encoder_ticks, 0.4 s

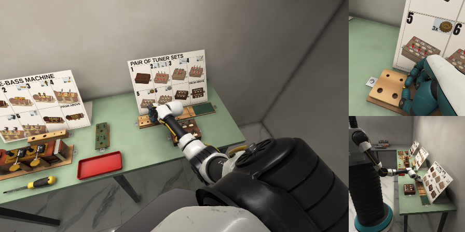R joints 19 13 68 28 -43 21, 575 -288 20, 20 46 -87, 92 -39 0, 0, tips 17 34 106, 19 54 108, 7 45 64, -10 41 58, -22 41 52. Torso joints 451. Base. Head -38 52. Camera 51 -51 747, 49 -38 -78, -62 -79 0
2259,2193,2818,2370,1564,2281,0,17,34,106,19,54,108,7,45,64,-10,41,58,-22,41,52,451,0,0,2048,1614,2634

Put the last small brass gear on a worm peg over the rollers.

2259,2193,2818,2370,1564,2281,8,17,31,106,18,63,108,7,44,71,-10,41,62,-21,38,56,451,0,0,2048,1614,2634
